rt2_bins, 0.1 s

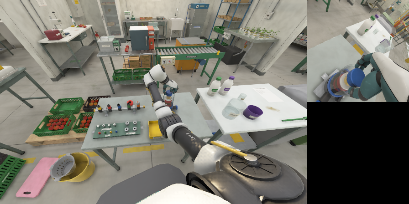R 560 -360 184, 1 1 -100, -6 -100 -1, 53, tips 15 13 124, 24 81 126, 6 81 125, -10 40 66, -22 39 60. Base. Head -22 46. Camera 67 -33 685, 64 -26 -72, -38 -93 0

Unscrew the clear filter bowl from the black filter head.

0 128 128 128 128 128 115 115 128 128 128 128 128 128 128 128 128 128 128 128 128 128 128 128 128 128 128 128
